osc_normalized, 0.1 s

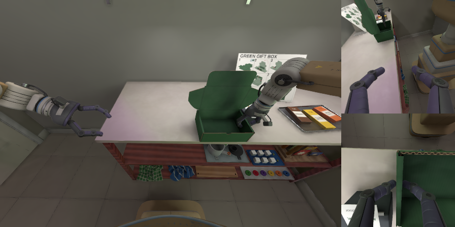R 482 -383 848, 9 -1 -100, 2 100 0, 11, tips 0 -12 145, 0 15 146. L 386 259 974, 2 -83 -56, -98 10 -17, 60, tips 0 39 147, 0 -38 146. Base. Head 0 45. Camera 109 1 1313, 70 0 -71, 0 -100 0

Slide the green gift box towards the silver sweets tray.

[-0.030, -0.017, 0.118, 0.000, 0.000, 0.000, 0.01, 0.000, -0.078, 0.005, 0.000, 0.084, -0.001, 0.000, 0.000, 0.000, 0.000, 0.000, 0.000, 0.04, 0.000, 0.000, 0.000, 0.000, 0.000, 0.000, 0.000, 0.000, 0.000, 0.000, 0.000]
